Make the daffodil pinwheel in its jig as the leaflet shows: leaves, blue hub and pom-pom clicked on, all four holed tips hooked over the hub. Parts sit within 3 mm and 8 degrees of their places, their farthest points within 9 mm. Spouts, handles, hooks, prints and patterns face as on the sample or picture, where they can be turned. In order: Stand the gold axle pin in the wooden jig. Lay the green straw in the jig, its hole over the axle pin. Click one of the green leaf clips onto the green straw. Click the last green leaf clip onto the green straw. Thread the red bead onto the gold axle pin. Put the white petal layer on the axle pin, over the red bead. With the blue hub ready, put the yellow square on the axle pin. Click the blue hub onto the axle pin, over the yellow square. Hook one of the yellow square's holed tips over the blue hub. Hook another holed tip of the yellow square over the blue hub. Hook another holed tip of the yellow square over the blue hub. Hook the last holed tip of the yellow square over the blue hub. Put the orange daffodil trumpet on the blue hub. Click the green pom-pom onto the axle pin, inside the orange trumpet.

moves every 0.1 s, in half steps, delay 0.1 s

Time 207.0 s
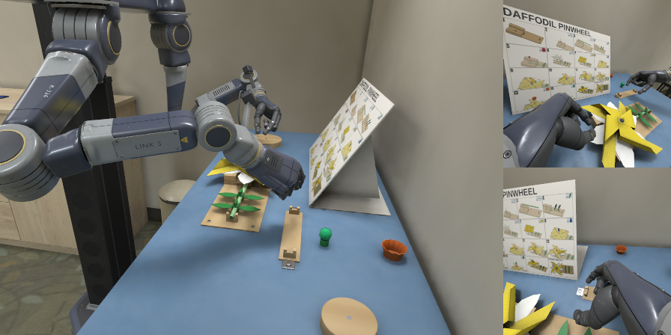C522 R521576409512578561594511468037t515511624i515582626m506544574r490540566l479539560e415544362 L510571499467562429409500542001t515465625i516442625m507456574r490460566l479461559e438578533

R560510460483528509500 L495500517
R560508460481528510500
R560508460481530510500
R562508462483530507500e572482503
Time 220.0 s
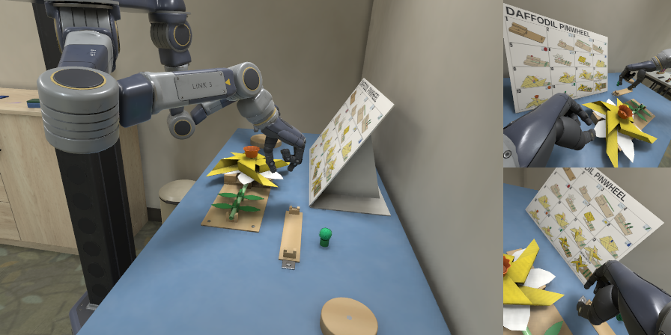C522 R521573424498600509598500521016t515525624i515568625m506543574r490540566l479539559e442523357 L509571502466562429410500544001t515465625i516442625m507456574r490460566l479461559e439577534

R540516409494506499500t500499500i500502500m500500501r500500501l500500501
R540516409493508497500r500500501l500500501
R540516409493508497500
R537516414494506499500t500498501e502496500
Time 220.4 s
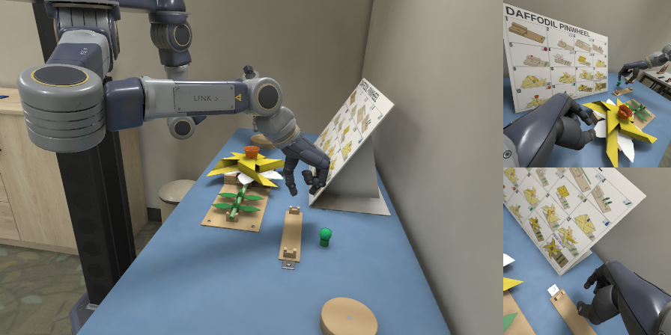C522 R530577403499600505599500516016t515525624i516568625m506543574r490540566l478539559e438522355 L509571502466562429410500544001t515465625i516442625m507456574r490460566l479461559e439577534

R536514422494506499500e508492500
R527512440494504499500e511496502
R517506460496502499500
R508502480498502498500
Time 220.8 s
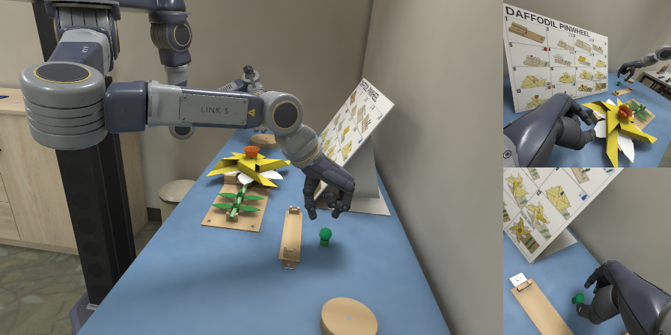C522 R537580387499600501599501513018t515524625i515569625m506543575r490541566l478539559e439521355 L509571502466562429410500544001t515465625i516442625m507456574r490460566l479461559e439577534

R501500496
hold
hold
R498498500
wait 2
R498510502
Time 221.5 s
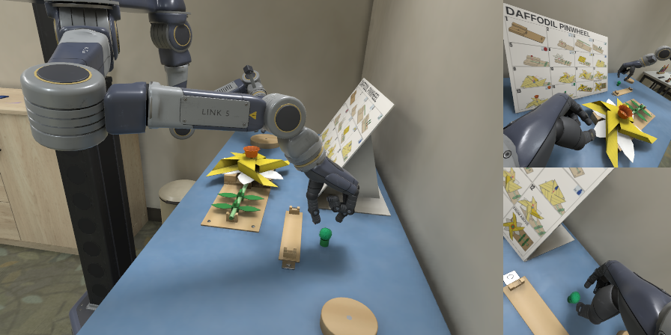C522 R538580385500600500599500512018t515524625i515569625m506543575r490541566l478539559e439521355 L509571502466562429410500544001t515465625i516442625m507456574r490460566l479461559e439577534

R499522504
R499530504
R498532502
R498526502
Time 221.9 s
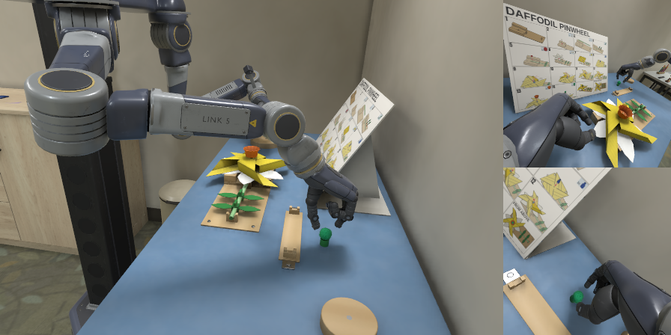C522 R538586386500600500599500512018t515524625i515569625m506543575r490541566l478539559e439525356 L509571502466562429410500544001t515465625i516442625m507456574r490460566l479461559e439577534

R498516502
hold
hold
Rt500506500i500497500
